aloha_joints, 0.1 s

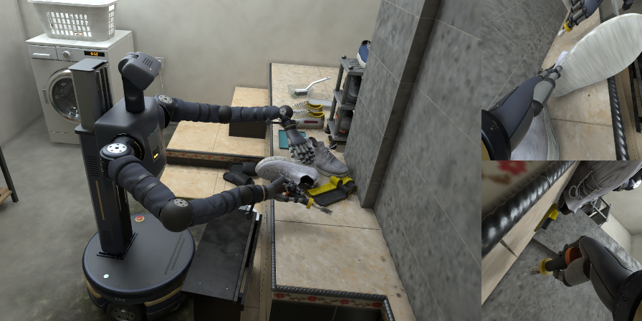R joints 86 40 -105 100 -27 -39 27, 705 -109 772, 98 -20 -1, 20 98 0, 9, tips 16 31 125, 24 61 126, 5 49 121, -10 43 56, -22 42 51. L joints 68 40 -49 64 95 -69 -45, 678 244 717, 11 -16 -98, -54 82 -19, 29, tips 56 -104 74, 27 -143 97, 4 -153 102, -18 -145 97, -40 -123 85. Torso joints 404. Base. Camera 588 -1182 1564, -9 85 -53, 99 14 6
[1.182, 0.700, -0.851, 1.119, 1.658, -1.206, -0.777, 0.31, 0.056, -0.104, 0.074, 0.027, -0.143, 0.097, 0.004, -0.153, 0.102, -0.018, -0.145, 0.097, -0.040, -0.123, 0.085, 1.496, 0.698, -1.826, 1.743, -0.471, -0.675, 0.467, 0.09, 0.016, 0.031, 0.125, 0.024, 0.061, 0.126, 0.005, 0.049, 0.121, -0.010, 0.043, 0.056, -0.022, 0.042, 0.051, 0.404, 0.000, 0.000, 0.000]

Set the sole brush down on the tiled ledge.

[1.195, 0.693, -0.871, 1.107, 1.638, -1.230, -0.772, 0.15, 0.056, -0.104, 0.074, 0.027, -0.128, 0.111, 0.004, -0.153, 0.102, -0.018, -0.145, 0.097, -0.040, -0.122, 0.085, 1.465, 0.687, -1.832, 1.719, -0.520, -0.678, 0.501, 0.00, 0.020, 0.050, 0.119, 0.021, 0.042, 0.119, 0.005, 0.048, 0.121, -0.011, 0.042, 0.056, -0.022, 0.042, 0.051, 0.399, 0.000, 0.000, 0.000]
